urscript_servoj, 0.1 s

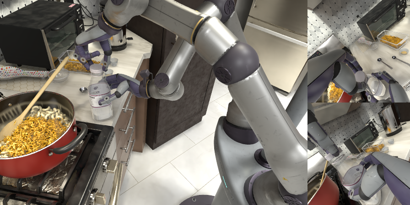R joints -31 35 114 61 -63 31, 593 -100 95, 87 35 -35, 38 -93 0, 62, tips 17 8 137, 26 87 138, 5 87 138, -15 87 134. L joints -44 49 48 -33 65 32, 594 -100 208, -1 -1 -100, -97 26 0, 33, tips 17 -24 137, 24 -73 138, 5 -74 137, -11 -28 71. Camera 432 522 579, -3 -77 -64, -100 0 6
servoj([-0.5399, 0.6044, 1.9974, 1.0587, -1.0976, 0.5356]) # right
rq_move(105) # right
set_thumb([0.017, 0.008, 0.137]) # right
set_index([0.026, 0.087, 0.138]) # right
set_middle([0.005, 0.087, 0.138]) # right
set_ring([-0.015, 0.087, 0.134]) # right
servoj([-0.7625, 0.8626, 0.8341, -0.5696, 1.1261, 0.5635]) # left
rq_move(174) # left
set_thumb([0.017, -0.024, 0.137]) # left
set_index([0.024, -0.073, 0.138]) # left
set_middle([0.005, -0.074, 0.137]) # left
set_ring([-0.011, -0.028, 0.071]) # left

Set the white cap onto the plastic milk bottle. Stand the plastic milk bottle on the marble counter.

servoj([-0.5392, 0.6030, 1.9983, 1.0584, -1.0959, 0.5363]) # right
rq_move(141) # right
set_thumb([0.018, 0.021, 0.137]) # right
set_index([0.026, 0.082, 0.137]) # right
set_middle([0.005, 0.083, 0.138]) # right
set_ring([-0.015, 0.085, 0.134]) # right
servoj([-0.7439, 0.8558, 0.8204, -0.4861, 1.1016, 0.4042]) # left
rq_move(210) # left
set_thumb([0.017, -0.046, 0.131]) # left
set_index([0.024, -0.062, 0.135]) # left
set_middle([0.004, -0.065, 0.134]) # left
